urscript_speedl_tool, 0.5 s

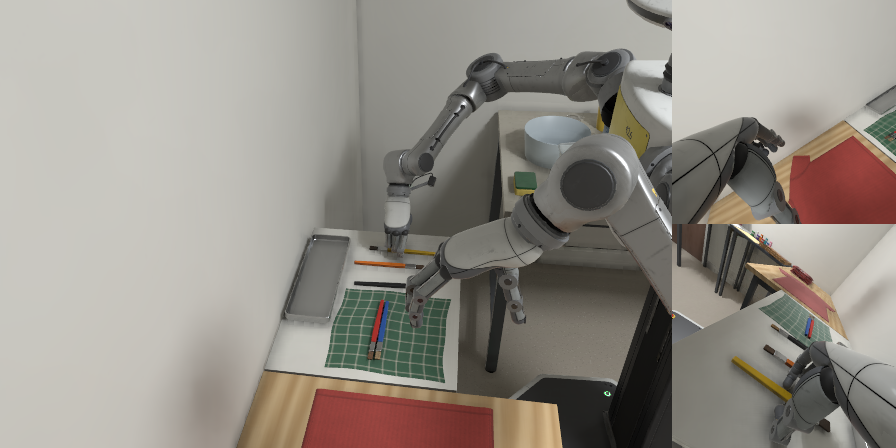R 125 1044 1301, 1 100 0, -20 0 -98, 13, tips 16 30 122, 18 72 123, 7 47 80, -11 43 71. L 137 541 554, 0 100 0, 99 0 -13, 104, tips 9 10 133, 25 -112 135, 7 -113 135, -11 -113 131. Base. Camera 1828, -3 59 81, 100 5 0

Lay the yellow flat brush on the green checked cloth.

speedl(in_tool([0.000, 0.000, 0.000, 0.00, 0.00, 0.00]), a=5) # right
rq_move(255) # right
set_thumb([0.003, 0.018, 0.000]) # right
set_index([0.001, -0.016, 0.001]) # right
set_middle([0.000, 0.000, 0.000]) # right
set_ring([0.000, 0.000, 0.000]) # right
speedl(in_tool([0.000, 0.000, 0.000, 0.00, 0.00, 0.00]), a=5) # left
rq_move(0) # left
set_thumb([0.000, 0.000, 0.000]) # left
set_index([0.000, 0.000, 0.000]) # left
set_middle([0.000, 0.000, 0.000]) # left
set_ring([0.000, 0.000, 0.000]) # left
set_base([0.000, 0.000, 0.000])
